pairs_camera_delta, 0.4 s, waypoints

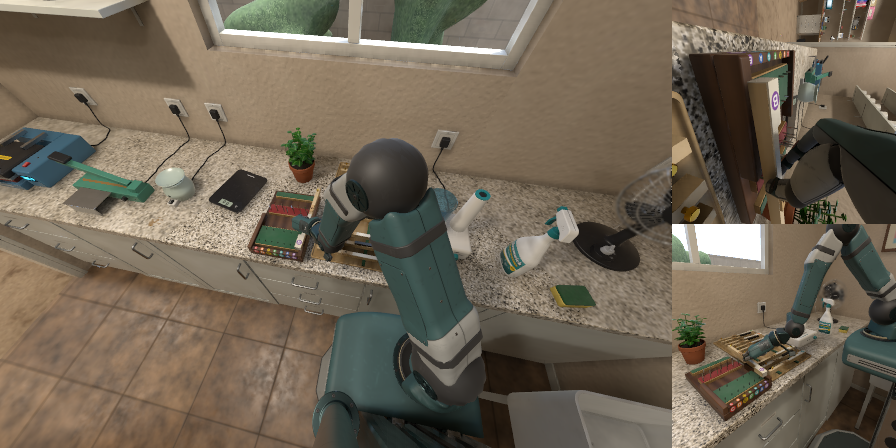R -102 -18 825, 12 -27 96, -98 -17 7, 1, tips 17 35 124, 16 58 125, 6 45 63. Base. Head 10 56. Camera 757, 0 -56 -83

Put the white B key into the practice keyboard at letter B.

position x=-15 y=-8 z=-16 rotation rx=-2.8 ry=-0.6 rz=+0.3 grip=-1 thumb thumb_x=+0 thumb_y=+10 thumb_z=-3 index index_x=+2 index_y=-9 index_z=-4 middle middle_x=+0 middle_y=+0 middle_z=+0 | base forward=+0 left=+0 turn_left=+0.0 | head pan=-0.8 tilt=-0.4
